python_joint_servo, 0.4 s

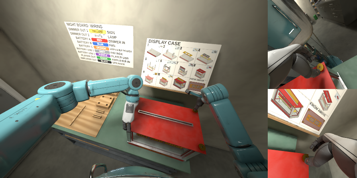R joints 15 31 -7 115 3 -103 55, 435 -383 325, -2 1 -100, 68 -73 -2, 37, tips 15 21 124, 21 73 125, 4 73 125. L joints 73 8 -89 79 106 -101 -113, 327 29 326, 1 0 -100, 99 -12 1, 38, tips 15 -20 125, 21 -73 125, 4 -73 125. Torso joints 564. Base. Head 0 45. Camera 97 0 804, 71 0 -70, 0 -100 0
right.servo_j([0.257, 0.535, -0.120, 2.000, 0.052, -1.803, 0.952])
right.gripper.move(0.037)
right.move_thumb(0.015, 0.021, 0.124)
right.move_index(0.021, 0.073, 0.125)
right.move_middle(0.004, 0.073, 0.125)
left.servo_j([1.270, 0.140, -1.549, 1.379, 1.845, -1.767, -1.980])
left.gripper.move(0.038)
left.move_thumb(0.015, -0.020, 0.125)
left.move_index(0.021, -0.073, 0.125)
left.move_middle(0.004, -0.073, 0.125)
torso.move(0.564)
base.move(0.000, 0.000, 0.000)
head.move(0.001, 0.780)

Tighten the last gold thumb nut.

right.servo_j([0.247, 0.614, -0.080, 1.985, 0.270, -1.682, 0.723])
right.move_thumb(0.015, 0.021, 0.125)
left.servo_j([1.238, 0.235, -1.494, 1.476, 1.845, -1.629, -1.716])
left.move_thumb(0.015, -0.021, 0.124)
left.move_index(0.021, -0.073, 0.126)
head.move(0.003, 0.779)
